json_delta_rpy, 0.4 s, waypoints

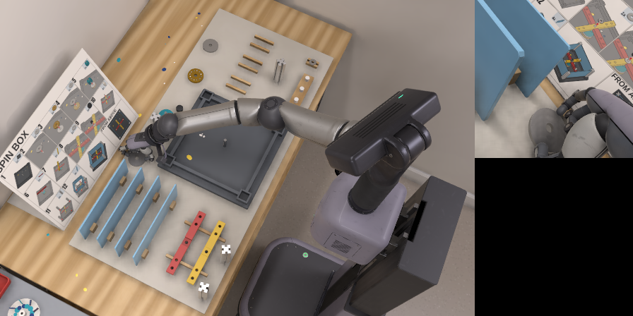R 667 -15 11, -5 18 -98, 97 24 0, 29, tips 13 12 92, 13 69 92, 5 38 54, -8 36 48. Base. Camera 177 541 1608, 13 -40 -91, -90 -43 6

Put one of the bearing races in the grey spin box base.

{"arm": {"position": {"x": 0.0, "y": 0.0, "z": 4.0}, "rotation": {"roll": 0.0, "pitch": -0.1, "yaw": 0.5}, "grip": 0.18, "thumb": {"thumb_x": -0.2, "thumb_y": 9.5, "thumb_z": -3.2}, "index": {"index_x": 1.3, "index_y": -12.3, "index_z": -3.2}, "middle": {"middle_x": 1.0, "middle_y": 0.0, "middle_z": -1.1}, "ring": {"ring_x": 0.0, "ring_y": 0.0, "ring_z": -1.0}}, "base": {"forward": 0.1, "left": -0.1, "turn_left": 0.0}}
